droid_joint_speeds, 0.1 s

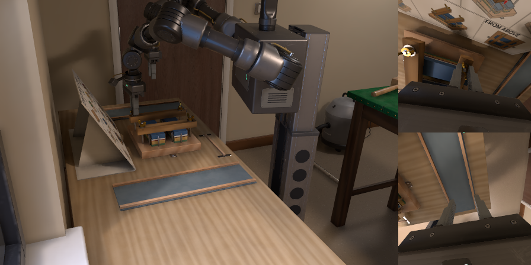R joints 127 45 -125 114 -72 20 -37, 478 -339 163, 0 1 -100, 21 -98 -1, 44. L joints 115 -7 -123 79 -58 30 17, 554 -1 117, 0 0 -100, 34 -94 0, 15. Torso joints 716. Base. Camera 495 1386 661, -13 -90 -42, -99 13 2

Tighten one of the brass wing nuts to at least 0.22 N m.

[0.00, 0.00, 0.00, 0.00, 0.00, 0.00, 0.00, 0.60, 0.02, -0.02, -0.05, 0.01, 0.05, 0.03, -0.24, 1.00, 0.000, 0.000, 0.000, 0.00]
